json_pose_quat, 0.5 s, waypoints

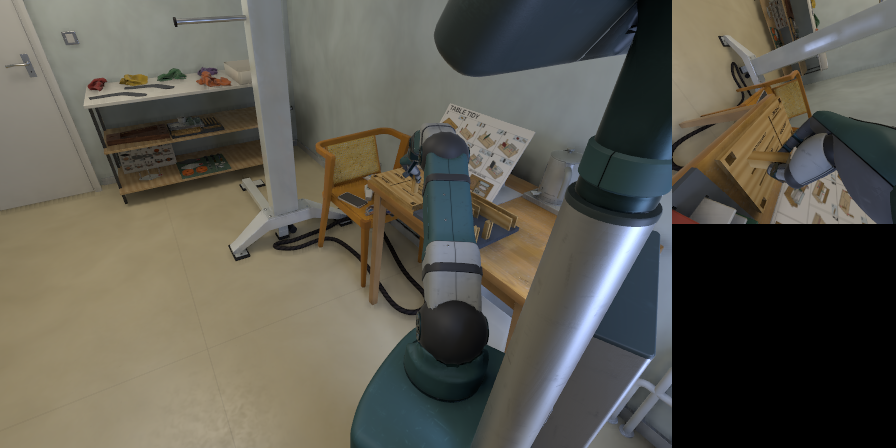R 447 -667 875, -21 -44 -87, 90 -44 1, 4, tips 17 34 124, 16 61 125, 7 45 63. Base. Camera -43 446 1475, 51 -66 -56, -80 -60 -2
{"arm": {"position": [0.447, -0.667, 0.875], "rotation": [0.138, 0.822, 0.510, -0.213], "gripper": 0.004, "thumb": [0.017, 0.034, 0.124], "index": [0.016, 0.061, 0.125], "middle": [0.007, 0.045, 0.063]}, "base": [0.000, 0.000, 0.000]}

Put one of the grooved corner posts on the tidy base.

{"arm": {"position": [0.446, -0.666, 0.832], "rotation": [0.138, 0.821, 0.511, -0.214], "gripper": 0.000, "thumb": [0.018, 0.044, 0.121], "index": [0.017, 0.052, 0.122]}}
